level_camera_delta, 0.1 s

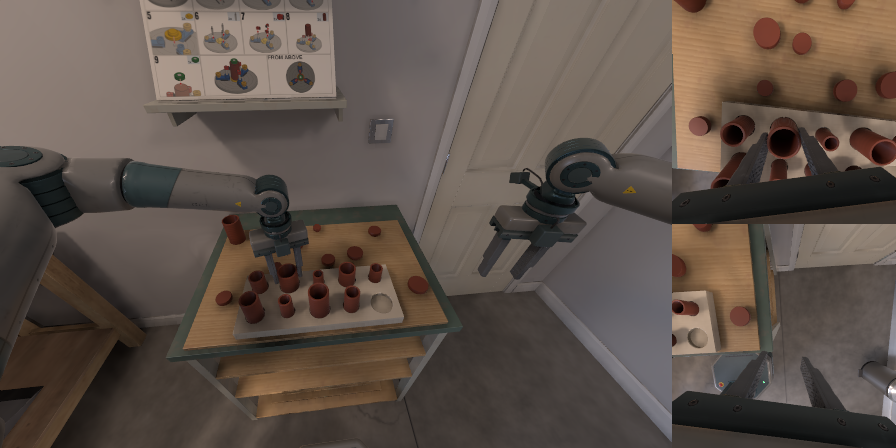R 378 412 329, 0 100 0, 99 0 -10, 62. L -135 508 393, 0 100 0, 93 0 35, 54. Base. Camera 595, 0 64 77, 100 0 0

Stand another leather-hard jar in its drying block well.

R500500500 L500501500501500500517 B500500500
